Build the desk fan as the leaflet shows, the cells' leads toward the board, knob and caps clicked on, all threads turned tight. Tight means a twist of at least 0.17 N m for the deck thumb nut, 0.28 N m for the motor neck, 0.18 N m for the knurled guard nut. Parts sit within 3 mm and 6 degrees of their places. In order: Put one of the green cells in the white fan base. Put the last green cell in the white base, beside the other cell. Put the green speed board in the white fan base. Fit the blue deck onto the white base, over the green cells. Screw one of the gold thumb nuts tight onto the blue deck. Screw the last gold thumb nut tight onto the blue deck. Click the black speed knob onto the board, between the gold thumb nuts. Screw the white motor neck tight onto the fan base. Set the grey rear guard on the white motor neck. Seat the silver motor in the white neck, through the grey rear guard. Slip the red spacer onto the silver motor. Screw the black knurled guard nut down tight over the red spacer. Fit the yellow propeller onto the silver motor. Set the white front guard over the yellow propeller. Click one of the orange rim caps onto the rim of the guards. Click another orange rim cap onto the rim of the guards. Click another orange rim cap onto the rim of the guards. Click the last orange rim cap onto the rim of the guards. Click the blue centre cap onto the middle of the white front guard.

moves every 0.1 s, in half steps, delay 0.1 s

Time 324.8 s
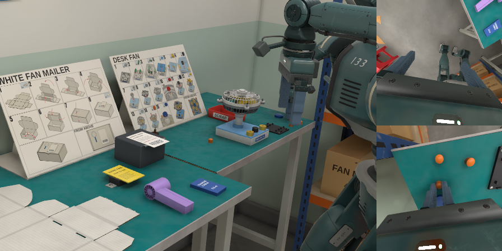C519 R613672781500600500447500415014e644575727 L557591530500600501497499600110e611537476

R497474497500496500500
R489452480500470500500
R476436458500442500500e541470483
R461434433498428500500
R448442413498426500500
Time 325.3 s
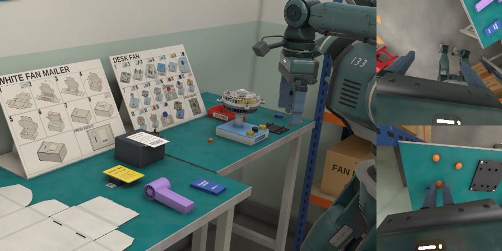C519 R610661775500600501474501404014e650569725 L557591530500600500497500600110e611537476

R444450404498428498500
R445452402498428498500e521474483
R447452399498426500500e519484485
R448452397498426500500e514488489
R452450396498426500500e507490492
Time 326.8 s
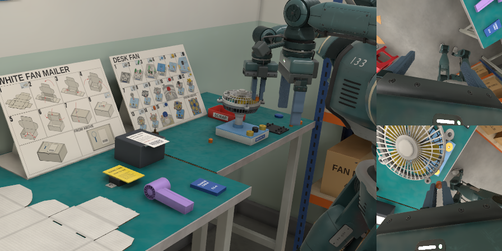C519 R566632703501600500599499511014e637568728 L557591530500600500497500600110e611537476

hold
hold
hold
R490502500
R480504502
R476506503
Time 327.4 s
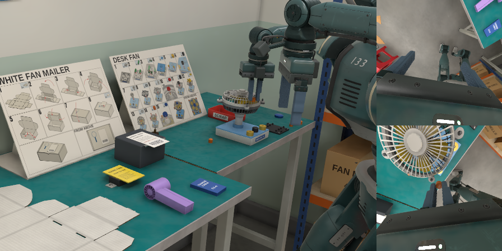C519 R563633702501600500599499516014e633570729 L557591530500600501497499600110e611537476

R478506503498500502500
R486508503
R496512501
hold
hold
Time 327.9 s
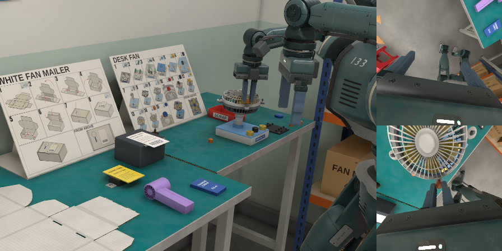C519 R559635703500600500599500516014e629572730 L557591530500600501497499600110e611537476

R500500500
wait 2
R500504500
R500508500
R500510500
R500510500
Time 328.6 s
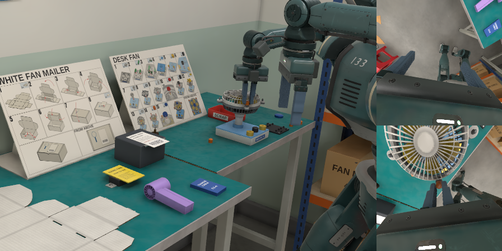C519 R559637703500600500599500516014e629572730 L557591530500600501497499600110e611537476

R500510500502500500500
R500508500
R500506500
R500500500
hold
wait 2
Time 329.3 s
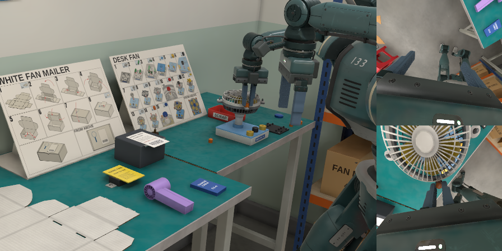C519 R559638703500600500599500516014e628573730 L557591530500600501497499600110e611537476

hold
hold
R500502500
R500506500
R500512500
R500514500
R500514500
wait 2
R498498500
R498496500
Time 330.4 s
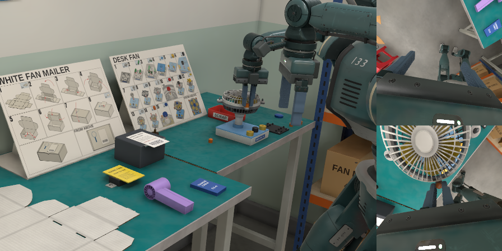C519 R559638703500600501599500515014e628573730 L558591529500600501497499600110e611537476

hold
hold
hold
R500500500
hold
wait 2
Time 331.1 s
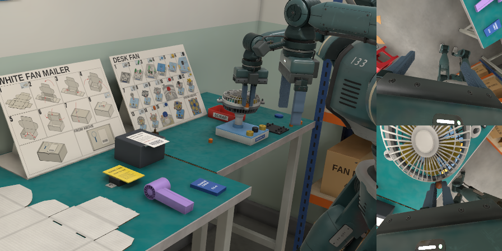C519 R559638703500600500599500516014e628572730 L557591530500600501497499600110e611537476

R500500500500500500510
R500500500500500500509
hold
hold
R500498500
R500484500
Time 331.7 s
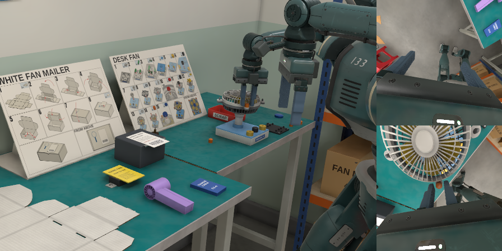C519 R559638703500600500599500515023e628572730 L557591530500600501497499600110e611537476

R500464500500500500505
R487454495500504500500
R470456486500512498500
R444482480500522498500
R425514476500532500500
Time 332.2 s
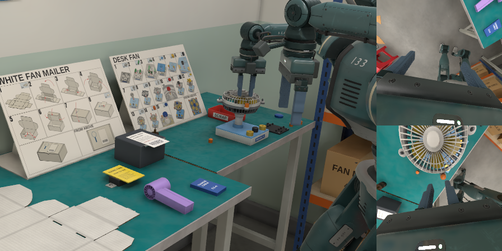C519 R554629701500600500600500509028e625574730 L557591530500600501497499600110e611537476

R423552478500536500500
R429580483500536500500
R443598490500526500500
R458606495500514500500
R470600503500506502500
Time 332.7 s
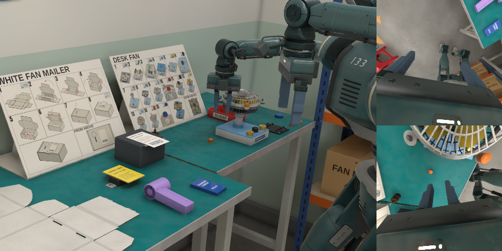C519 R536647696501600499598498481028e605588728 L557591530500600500497499600110e611537476

R475586508500502502500
R479564509
R486544509
R491522506
R497508503
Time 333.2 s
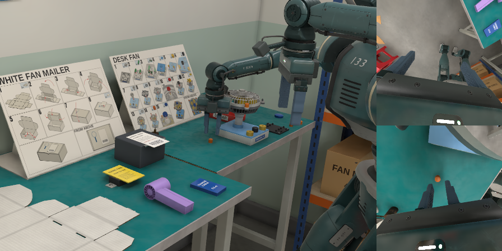C519 R530665698501600499598499479028e598596725 L557591530500600501497499600110e611537476

hold
hold
R502514502
R500530502
R500534502
R501526504
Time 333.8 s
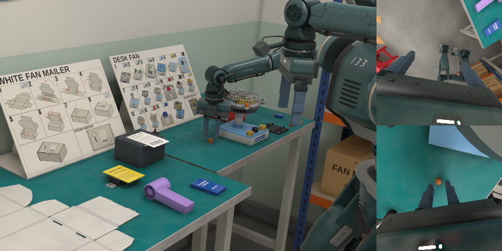C519 R530669698501600499598499479028e598597725 L557591530500600501497499600110e611537476

R500514502502500502500
hold
hold
R500500500500500500472
hold
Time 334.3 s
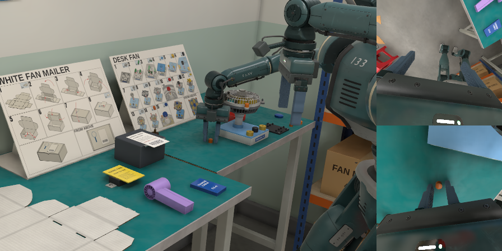C519 R530673698500600500598500479028e598599725 L557591530500600501497499600110e611537476

hold
hold
hold
hold
R500488500
R500472500500506500500
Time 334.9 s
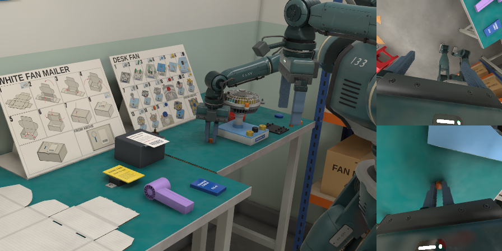C519 R530673698500600500598500479014e598599725 L557591530500600501497499600110e611537476

R503442503500530500500
R508416508500558500500
R511402514500574500500
R513404520500578500500
R510412528500582500500
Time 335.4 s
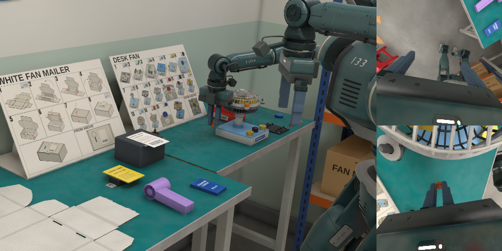C519 R531655700500600500583500445014e601592727 L557591530500600501497499600110e611537476

R508426537500580500500
R507442541500572498500
R505454540500562498500
R504466536500544500500
R503478532500526500500
